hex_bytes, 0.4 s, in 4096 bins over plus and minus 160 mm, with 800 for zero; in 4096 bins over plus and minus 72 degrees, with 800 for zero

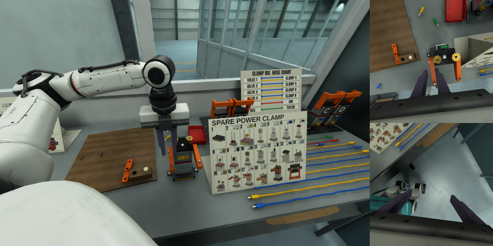R 363 213 -117, 0 100 0, 81 0 -59, 128. L -54 337 305, 0 100 0, 99 -1 14, 26. Base. Head 36 36. Camera 540, 0 59 81, 100 0 0

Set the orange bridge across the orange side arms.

8008008008008008000009584888EB800800800BCB800800800800800
